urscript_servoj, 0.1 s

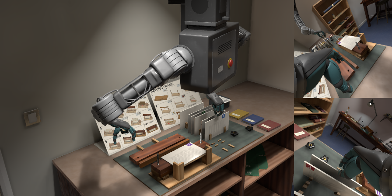R joints 14 86 -75 125 80 -65 -128, 102 -357 172, 0 0 -100, -96 27 0, 11, tips 15 34 125, 24 59 126, 7 60 126, -10 40 66. L joints 44 60 -76 99 103 -69 -99, 362 244 201, 0 0 -100, 59 81 0, 86, tips 15 4 124, 24 -97 125, 6 -97 125, -10 -40 66. Torso joints 757. Base. Camera -661 1316 1059, 57 -72 -39, -80 -60 -6
servoj([0.2503, 1.4967, -1.3127, 2.1848, 1.4006, -1.1411, -2.2402]) # right
rq_move(226) # right
set_thumb([0.015, 0.034, 0.125]) # right
set_index([0.024, 0.059, 0.126]) # right
set_middle([0.007, 0.060, 0.126]) # right
set_ring([-0.010, 0.040, 0.066]) # right
servoj([0.7673, 1.0432, -1.3231, 1.7278, 1.7918, -1.2098, -1.7344]) # left
rq_move(26) # left
set_thumb([0.015, 0.004, 0.124]) # left
set_index([0.024, -0.097, 0.125]) # left
set_middle([0.006, -0.097, 0.125]) # left
set_ring([-0.010, -0.040, 0.066]) # left
set_torso([0.757])
set_base([0.000, 0.000, 0.0000])

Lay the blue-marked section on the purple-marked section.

servoj([0.2485, 1.4852, -1.3145, 2.1725, 1.3972, -1.1410, -2.2403]) # right
rq_move(227) # right
set_thumb([0.016, 0.035, 0.125]) # right
set_index([0.024, 0.060, 0.125]) # right
set_ring([-0.010, -0.040, 0.067]) # left
set_base([0.000, 0.000, -0.0002])
